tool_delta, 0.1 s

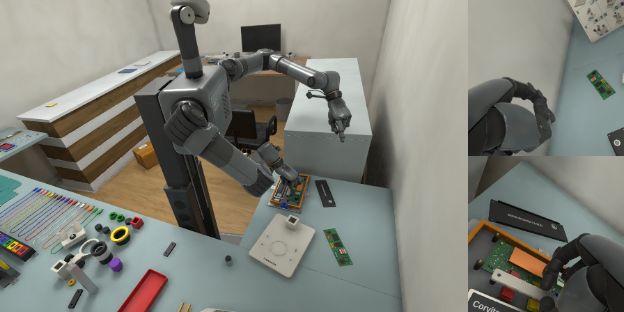R 176 843 877, 1 100 -1, 82 -2 -57, 0, tips 17 35 108, 25 57 110, 6 45 64, -13 42 57. L 366 562 881, 7 100 -6, -19 7 98, 0, tips 35 -77 94, 30 -110 121, 6 -40 64, -13 -37 59. Base. Camera 877, -7 58 81, 99 12 0

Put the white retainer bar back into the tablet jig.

R500502505501501502500t502513493i499488492m500500501r500500500 L500500500t500500500i500500500m500500500r500500500 B500500500
